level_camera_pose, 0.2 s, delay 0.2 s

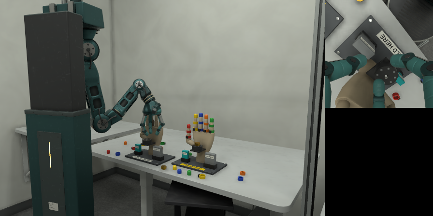R -57 304 1306, -2 100 -2, -94 -2 34, 41, tips 0 -29 152, 24 14 152, -25 14 152. Base. Camera 459, 0 14 99, 100 0 0
R486576577498600498406498534041t500500500i500500500m500500500 B500500500

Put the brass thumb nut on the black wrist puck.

R497591556498600499423500564029t500503500i496497498m505497499
